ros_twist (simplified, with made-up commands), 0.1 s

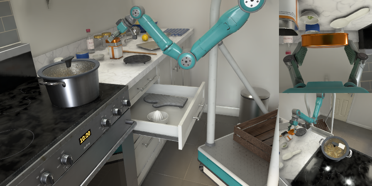R 865 -540 1071, 57 -51 -65, 67 74 0, 81. Camera 1402 973 1385, -38 -83 -40, -89 45 -8

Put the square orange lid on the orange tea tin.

twist: {linear: {x: -0.150, y: -0.182, z: 0.018}, angular: {x: 0.03, y: 0.00, z: -0.46}}
gripper: {position: 0.071}
